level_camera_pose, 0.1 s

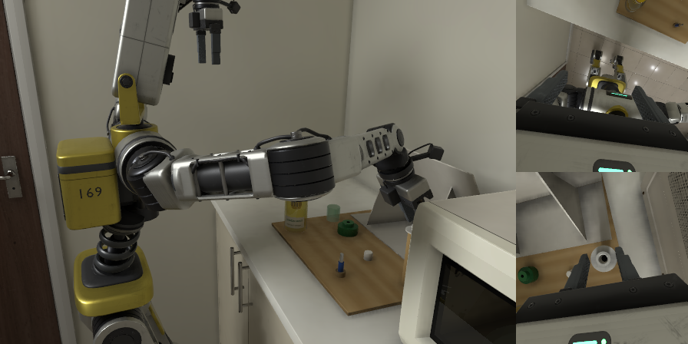R 348 348 782, 48 87 13, 28 -1 -96, 44. L -130 23 1080, 0 100 0, 41 0 -91, 110. Base. Camera 1428, 0 30 96, 100 -1 0
R587587445548587513528499404044 L468506520500600500541500409110 B500500500

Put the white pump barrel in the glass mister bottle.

R587589445548587513528499404044 L467506520
